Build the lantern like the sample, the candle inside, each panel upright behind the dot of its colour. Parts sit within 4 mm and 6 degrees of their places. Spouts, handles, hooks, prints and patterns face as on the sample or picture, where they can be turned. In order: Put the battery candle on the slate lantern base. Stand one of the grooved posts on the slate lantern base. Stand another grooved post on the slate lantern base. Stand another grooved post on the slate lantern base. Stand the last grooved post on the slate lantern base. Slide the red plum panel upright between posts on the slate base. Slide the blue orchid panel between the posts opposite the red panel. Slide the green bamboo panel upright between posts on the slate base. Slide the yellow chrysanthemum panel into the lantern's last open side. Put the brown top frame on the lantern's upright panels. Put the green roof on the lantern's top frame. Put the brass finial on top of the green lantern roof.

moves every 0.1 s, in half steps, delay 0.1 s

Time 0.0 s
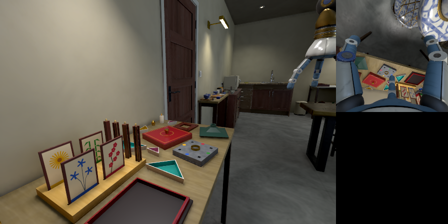C514 R635516381500600499437499423142t500418647i571541647m429541647e668440309

hold
R500494500
R500480500e500482500
R500464500e500464500
R500456500e500454500
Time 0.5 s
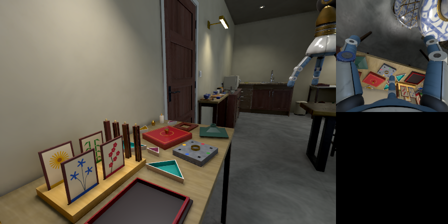C514 R635512381500600499437499423142t500418647i571541647m429541647e668436308

R500460500e499456501
R500470500e499464501
hold
hold
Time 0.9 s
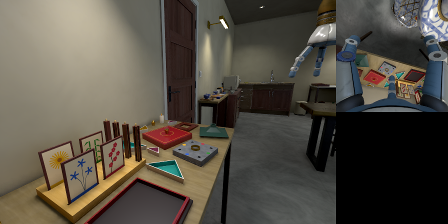C514 R635506381500600499437499423142t500418647i571541647m429541647e668429309

hold
hold
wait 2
B503498501
B509496502
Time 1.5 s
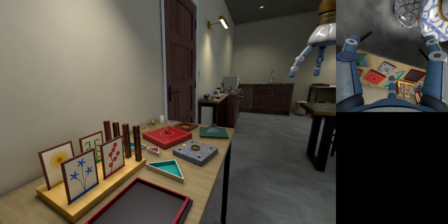C514 R635506381500600499437499423142t500418647i571541647m429541647e668430309

B515494503
B520492505
B525489506
B530487507
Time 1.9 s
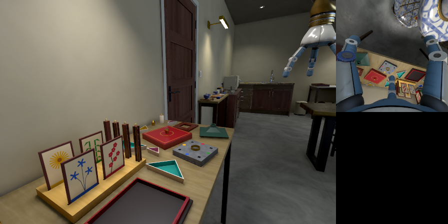C514 R631506386500600499437499422142t500418647i571541647m429541647e665430314

B534485508
B538484510
B542482511
B545481511
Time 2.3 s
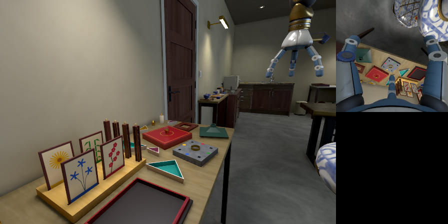C514 R621506400500600499440499420142t500418647i571541647m429541647e655430331

B548480511
B550479512
B551478512
B552478512
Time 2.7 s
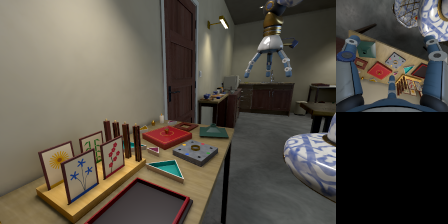C514 R607506418500600499442499418142t500418647i571541647m429541647e644430351

B552478512
B552478513
B551478513
B549479512
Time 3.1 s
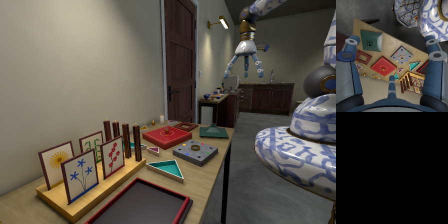C514 R592506436500600499445499416142t500418647i571541647m429541647e631430371

B546480511
B544482510
B541483510
B537484509
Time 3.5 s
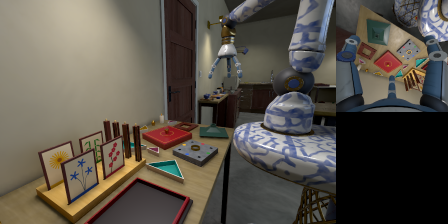C514 R577506452500600499448499415142t500418647i571541647m429541647e619430387

B532486508
B527488507
B522490506
B518492504
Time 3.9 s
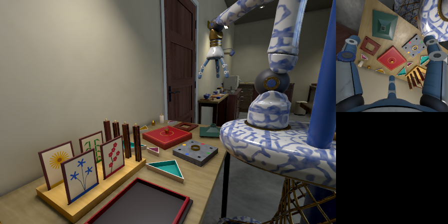C514 R567506463500600499450499413142t500418647i571541647m429541647e611430398

B513495502
B507497501
hold
hold
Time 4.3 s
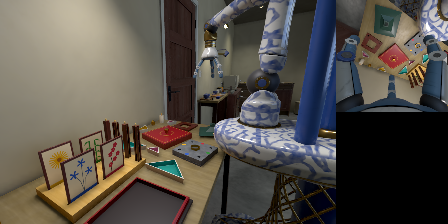C514 R564506467500600499451499413142t500418647i571541647m429541647e609430401

hold
hold
hold
hold
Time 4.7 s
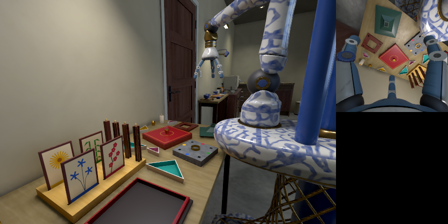C514 R564506466500600499451499413142t500418647i571541647m429541647e609430401

R490494510t500505500i495497500m505497500
R479492522500504500500t500511500i491495500m509495500
R463508537501510502500t500511500i490494500m510494500
R450528550501518502500t500509499i491495499m509495499
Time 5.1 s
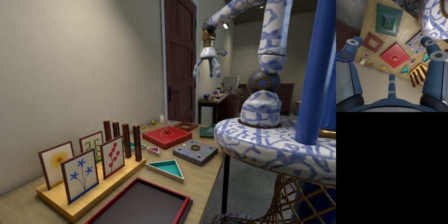C514 R561505470500600499449499414131t500426647i564537647m436537647e606429402

R439542561502530503500t500507500i491495500m509495500
R434548568505542506500t500505500i490494500m510494500
R432550569506552508500t500506500i490494500m510494500
R432552569506558508500t500507500i490494500m510494500
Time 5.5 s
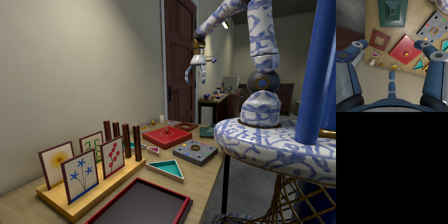C514 R548514482498600501430499429107t500435647i552530647m448530647e591430412

R429554569506560508500t500508500i490494500m510494500
R429552569506560511500t500508500i490494500m510494500
R431552570504560512500t500508500i490494500m510494500
R431552570504560512500t500508500i491495500m509495500
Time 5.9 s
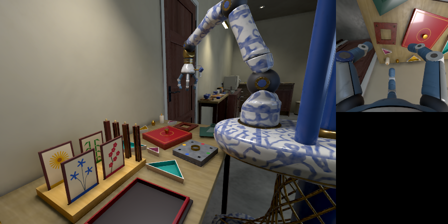C514 R534525497494600506407497464082t500445647i540523647m460523647e575436424

R431552570504560512500t500509500i495498500m505498500
R432552569504560515500t500511500i496498500m503498500
R432552569502562516500t500504500i498499500
R431552570501562514500t500506499i490494497m510494497
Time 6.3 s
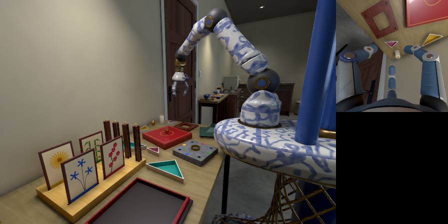C514 R518537514490599512401488513063t500457647i533519647m467519647e557449437

R431554570501560514500t500502500i500499500m501500500
R432556569501558517500t500502500i500499500m501500500
R435558567501558517500t500503500i504502501m496502501e452584543
R439562564501558517500t500503500
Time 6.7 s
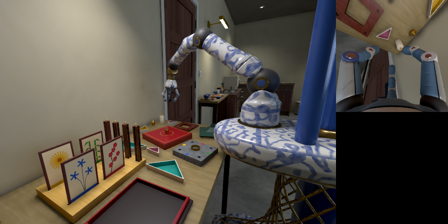C514 R505547526487598516414481548058t500460647i530517646m470518646e549461445

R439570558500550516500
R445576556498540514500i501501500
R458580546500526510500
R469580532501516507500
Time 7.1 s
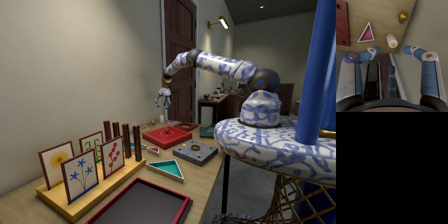C514 R492564539484597519437475574058t500462646i532518646m468518647e541488458

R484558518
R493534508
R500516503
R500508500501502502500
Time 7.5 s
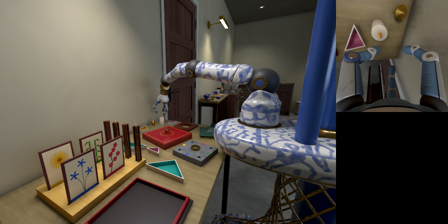C514 R490573542483596520440474576059t500463646i532519646m468518647e541496461

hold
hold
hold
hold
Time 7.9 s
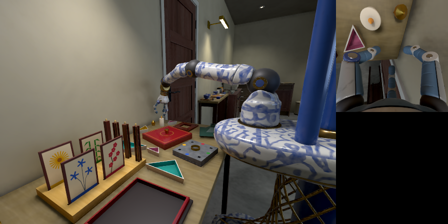C514 R490573542483596521441473576059t500463646i532519646m468518647e541496460

R501496489498500497500
R500490474493500495500
R499486457488500492500
R501484446484498487500
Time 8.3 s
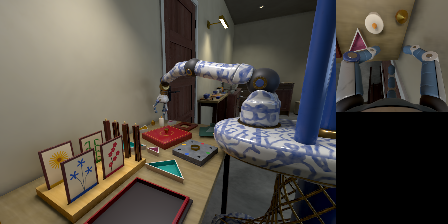C514 R490572537486598516440478577059t500463646i532519646m468518647e540493459

R500490439482498484500
R500498439482500484500
R500502454486500488500
R502502473492500493500
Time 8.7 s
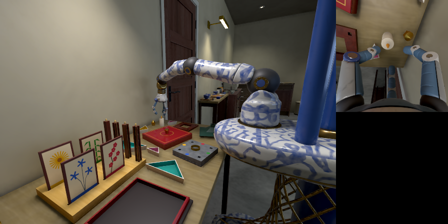C514 R490571526495600506438492578059t500463647i532519646m468518647e538493456

R502502486495500497500
hold
hold
hold
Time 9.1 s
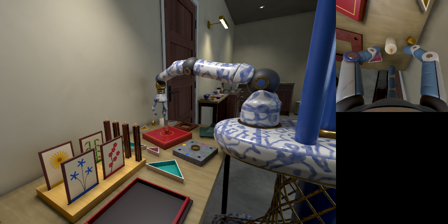C514 R490571523497600503438496578059t500463647i532519646m468518647e537493456

R500512497
R499526496
R499544496499500498500
R499554496
